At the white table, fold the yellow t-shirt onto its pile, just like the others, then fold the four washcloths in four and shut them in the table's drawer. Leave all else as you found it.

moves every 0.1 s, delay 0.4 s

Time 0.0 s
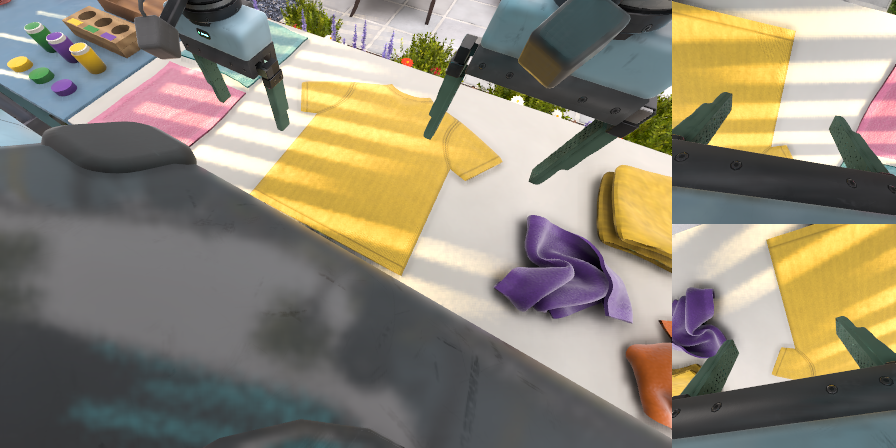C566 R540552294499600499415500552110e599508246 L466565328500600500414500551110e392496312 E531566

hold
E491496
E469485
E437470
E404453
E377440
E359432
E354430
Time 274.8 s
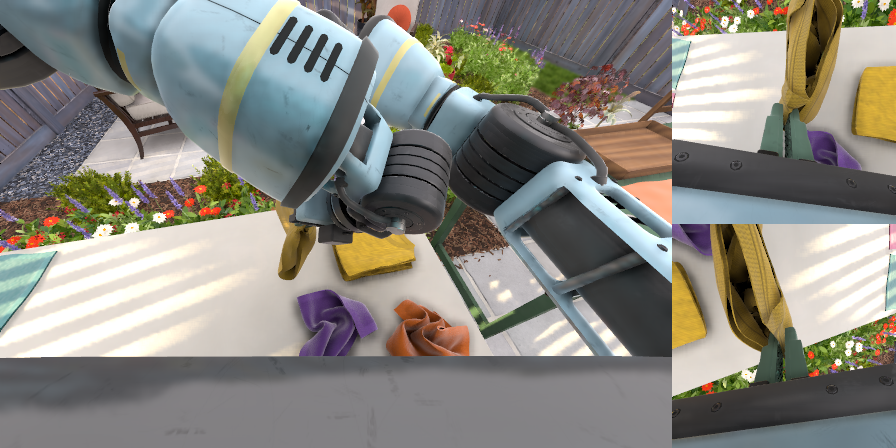C551 R474575345457585470417450476005e547540304 L484574311445573540583550523005e447500292 E500552

B503490500
B504491500
B504491500
B503491500
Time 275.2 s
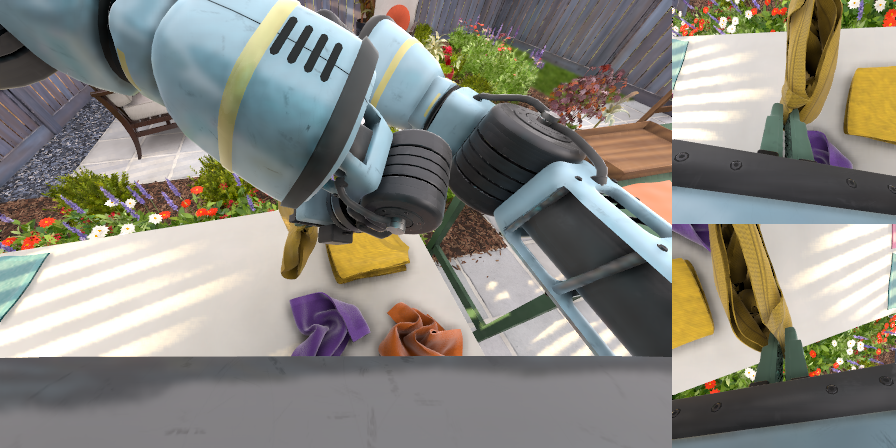C551 R474575345457585470417450476005e547540303 L484574311445573540583550523005e447500292 E500552

B503491500
B503492500
B503493500
B502493500
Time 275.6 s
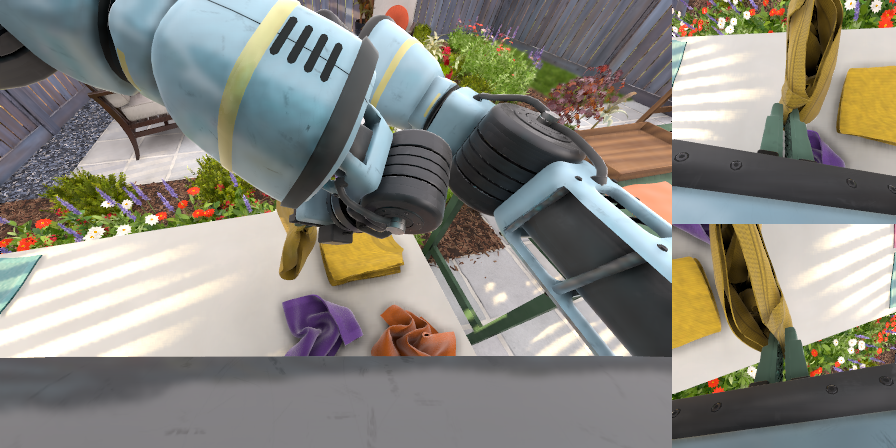C552 R474575345457585470417450476005e547540303 L484574311445573540583550523005e447500292 E500552

B502494500
B502495500
B502495500
B501496500
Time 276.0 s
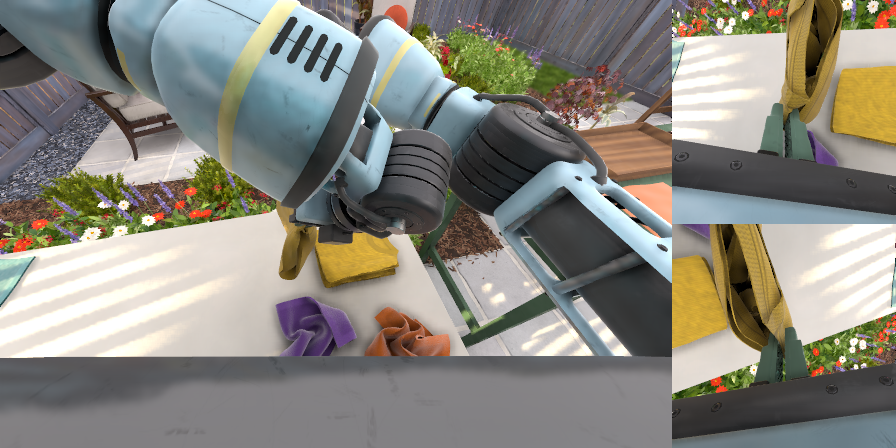C551 R474575345457585470417450476005e547540303 L484574311445573540583550523005e446500292 E500552

B501497500
B501498500
hold
hold
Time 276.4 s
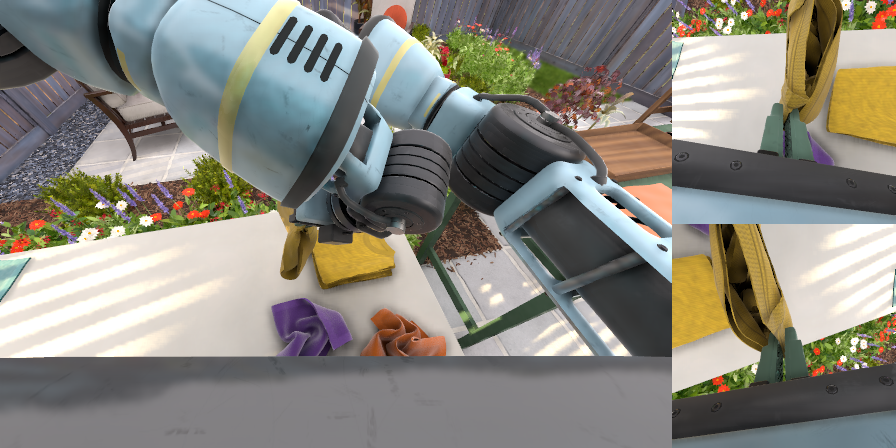C551 R474575345457585470417450476005e547540303 L484574311445573540583550523005e446500292 E500552

hold
hold
hold
hold
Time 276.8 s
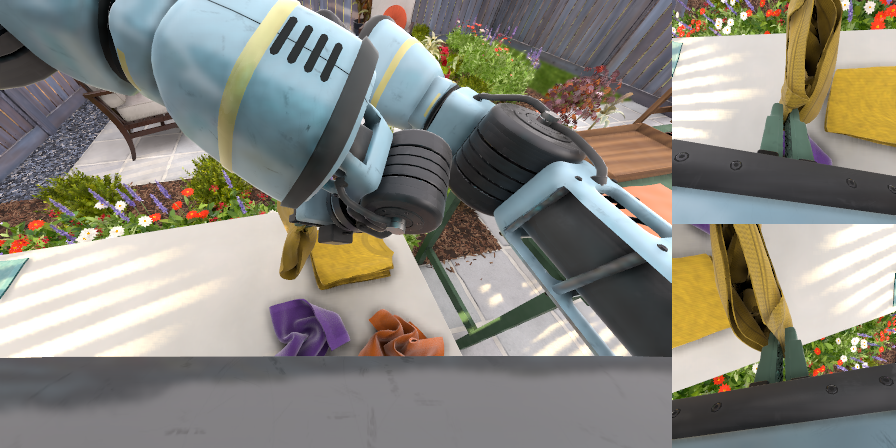C552 R474575345457585470417450476005e547540303 L484574311445573540583550523005e446500292 E500552

hold
hold
hold
hold
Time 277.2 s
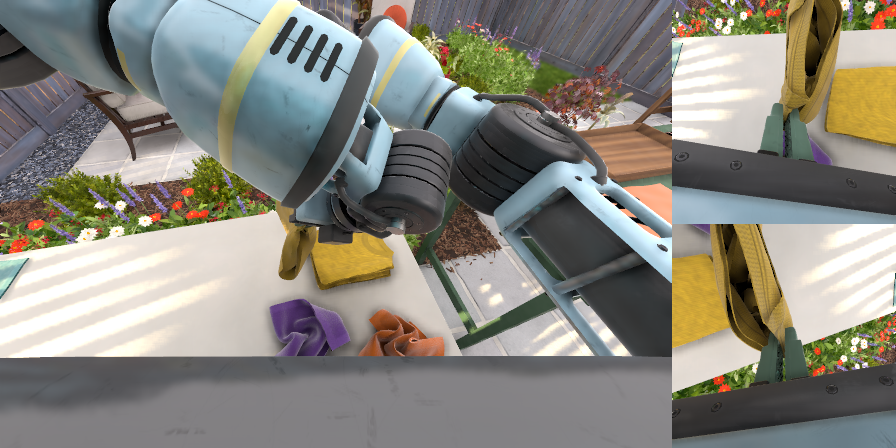C551 R474575345457585470417450476005e547540303 L484574311445573540583550523005e446500292 E500552

hold
hold
hold
hold
hold
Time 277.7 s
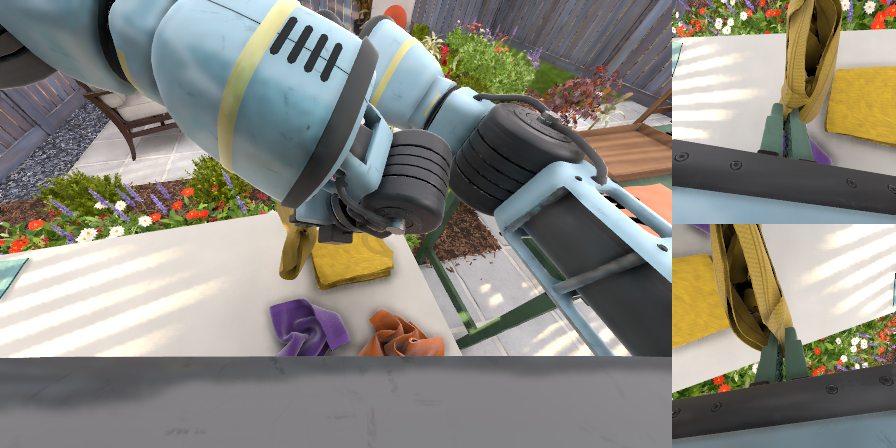C551 R474575345457585470417450476005e547540303 L484574311445573540583550523005e446500292 E500552

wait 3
R505504501501500498500 L506504501501500498500
R511508503502499495500 L513508503501499495500
R518514505502499492500 L519513505502499492500
R521517507503499490500 L522517506503499489500
R521519507503499489500 L522520506503499488500
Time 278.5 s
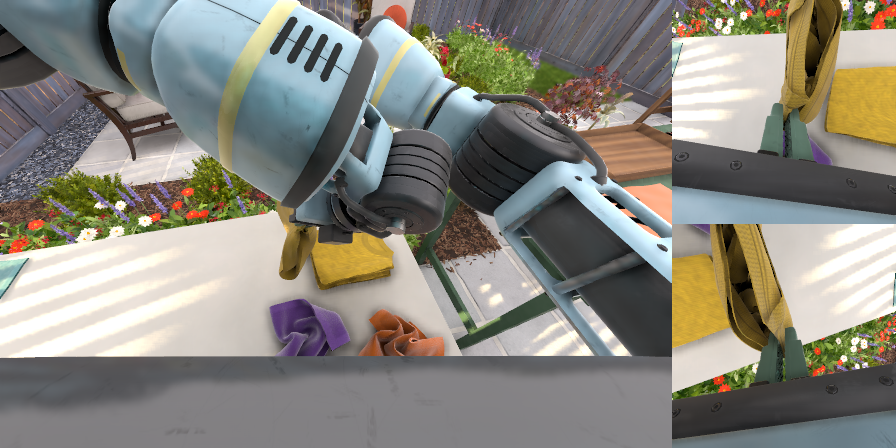C551 R475575345458586470416451476005e547540304 L485575311446574540584549524005e447500292 E500552

R519520506503499488500 L520520506503499489500
R515520504503499490500 L517520504503499491500
R513521504503499493500 L514521503502499492500
R511522504502500495500 L511522503501500494500
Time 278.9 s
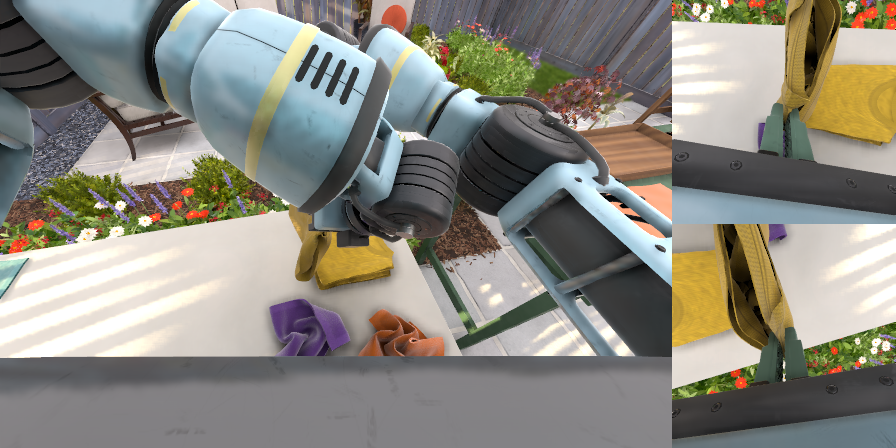C551 R483582348471592473411464473005e548540304 L494582314456579542589535527005e449505294 E500552

R509522503501500497500 L509522503501500497500
R509521503501500497500 L510521503501500497500
R511520504501500496500 L511520503501500496500
R513519505502500495500 L513519503502500495500
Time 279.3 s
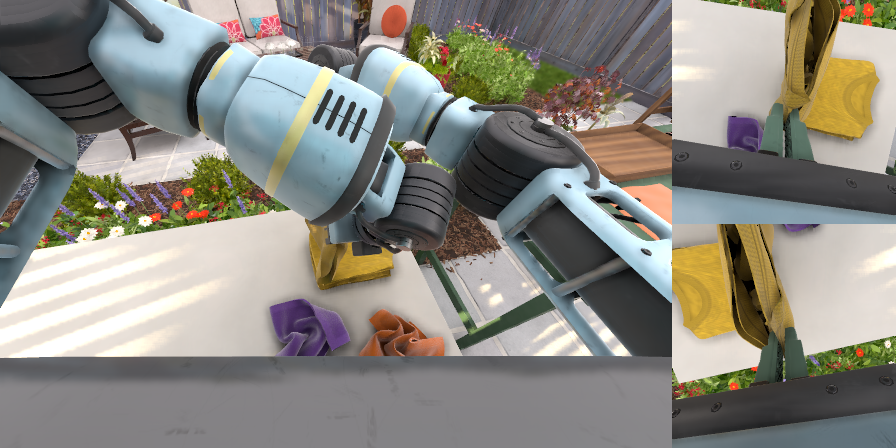C551 R489592349483596476407476471005e549543304 L500591316465582544592524529005e452511297 E500552

R514518505502500495500 L515518504502500495500
R516518505502500495500 L516518504501501495500
R516518505502500495500 L515518505501500495500e510510500
R515519505502500495500 L515519505502500495500e510511500
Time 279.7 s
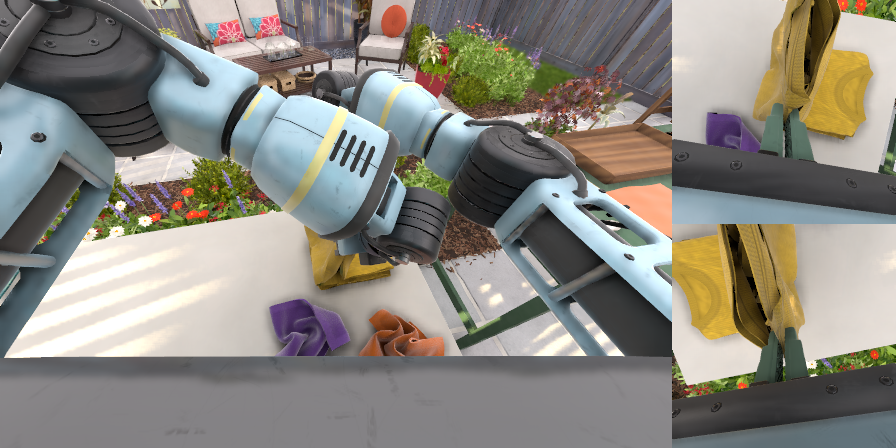C551 R494601351488597478406482470005e550546304 L505600317469583546593519530005e455517298 E500552

R514517504501500496500 L515517504502500495500
R509511503501500497500 L509511502
hold
L500500500500500499500
